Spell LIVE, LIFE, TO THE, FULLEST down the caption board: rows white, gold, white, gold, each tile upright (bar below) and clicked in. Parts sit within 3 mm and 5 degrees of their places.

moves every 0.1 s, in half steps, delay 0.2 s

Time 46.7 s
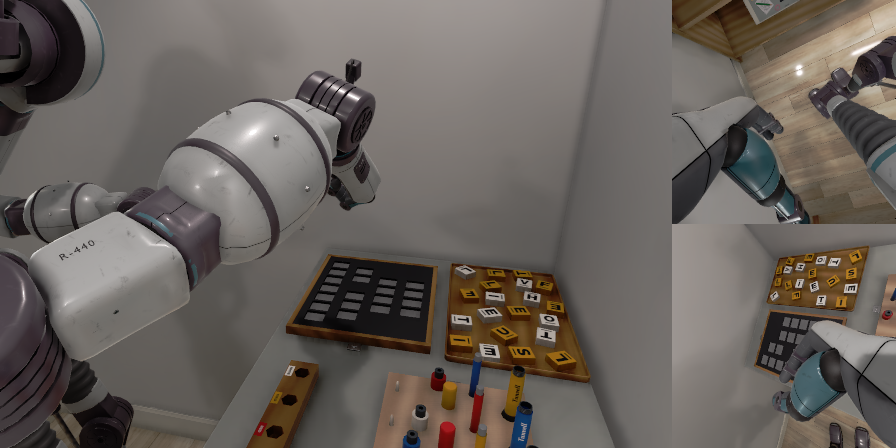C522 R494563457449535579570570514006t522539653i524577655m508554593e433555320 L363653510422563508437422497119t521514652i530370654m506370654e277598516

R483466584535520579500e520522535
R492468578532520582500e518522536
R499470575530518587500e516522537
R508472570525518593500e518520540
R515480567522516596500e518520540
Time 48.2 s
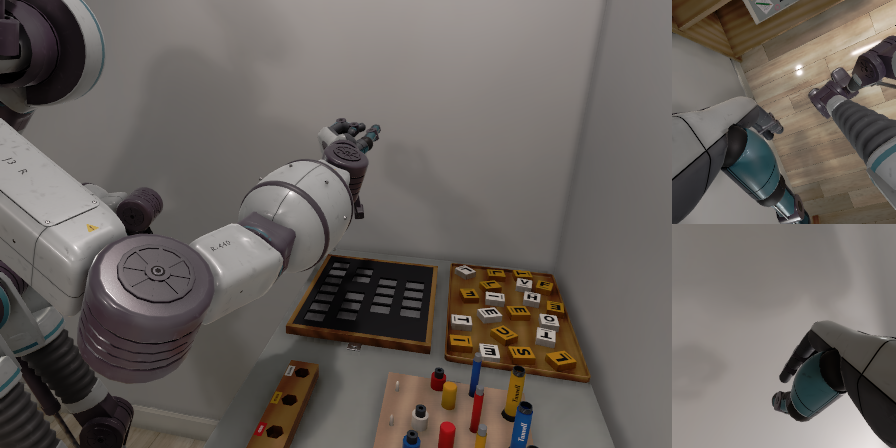C522 R518551516567482572426491567007t522539653i524578655m508555593e452566354 L363653510422563508437422497119t521514652i530370654m506370654e277598516

R540532542495524571500
R532538537494526569500
R521542533493526565500
R513548527492526563500
R508548521492526561500
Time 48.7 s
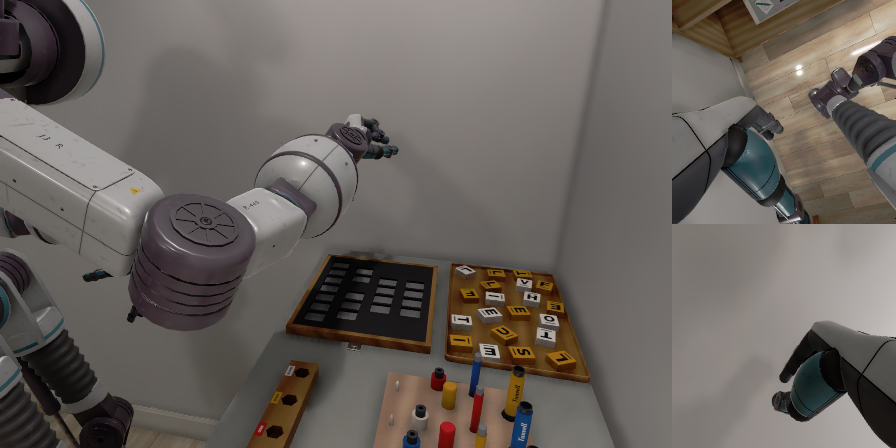C522 R530563527576535554464453581007t522539653i524578655m508555593e460559367 L363653510422563508437422497119t521514652i530370654m506370654e277598516

R500550517491526559500e523470538
R494548511490526557500e523466536
R490546506491528553500e520470535
R486544501489528549500e517472532
R483540500488526547500e517474532
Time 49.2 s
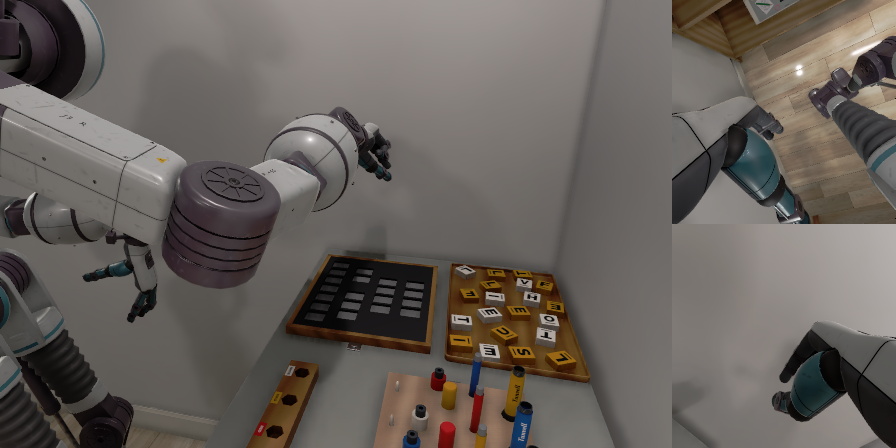C522 R529578530555577533513453587007t522539653i524578655m508555593e466552377 L363653510422563508437422497119t521514652i530370654m506370654e277598516

R481534496489526543500e513474529
R479534495489526539500e513478527
R481524495490524534500e512476525
R480524493488522530500e509480524
R480520493489520526500e508482521
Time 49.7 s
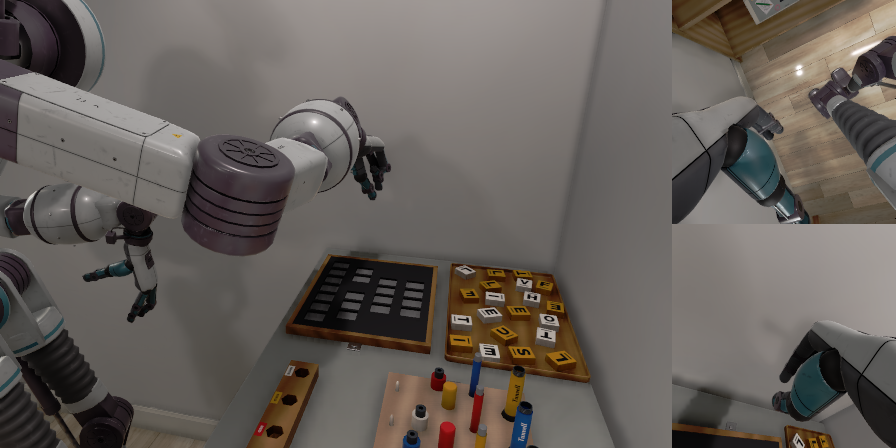C522 R523589529526595514550474583007t522539653i524578655m508555593e470546385 L363653510422563508437422497119t521514652i530370654m506370654e277598516

R482516492492518523500e507482517
R483514494493516520500e506486515
R485508495493514516500e504488516
R487510494494510511500e502490512
R492504495495508508500e503490507
